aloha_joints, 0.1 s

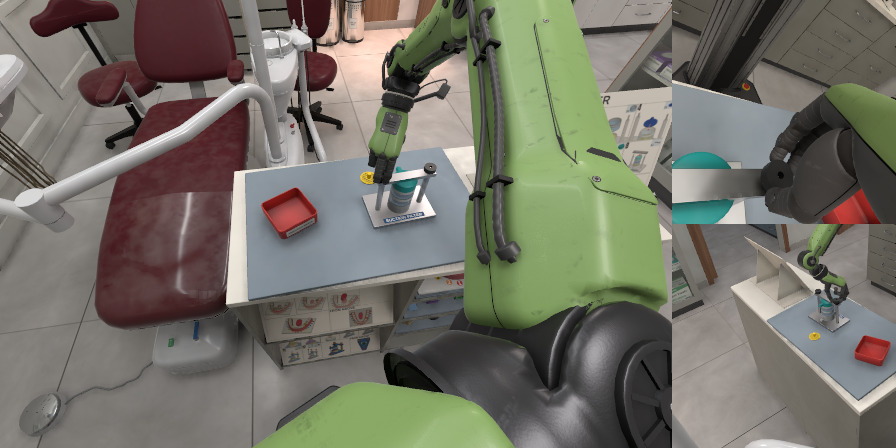R joints -64 143 65 80 20, 475 -383 155, 7 3 -100, -64 77 -2, 20, tips 14 30 124, 24 66 126, 6 64 126, -11 43 56. Torso joints 685. Base. Camera 113 -37 631, 50 -30 -81, -52 -86 0
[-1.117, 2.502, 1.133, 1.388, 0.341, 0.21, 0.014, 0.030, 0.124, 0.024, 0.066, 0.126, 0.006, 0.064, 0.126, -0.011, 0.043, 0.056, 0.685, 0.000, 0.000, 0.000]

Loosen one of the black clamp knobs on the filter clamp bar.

[-1.082, 2.481, 1.186, 1.303, 0.503, 0.25, 0.014, 0.027, 0.124, 0.024, 0.068, 0.126, 0.006, 0.066, 0.126, -0.011, 0.043, 0.056, 0.685, 0.000, 0.000, 0.000]
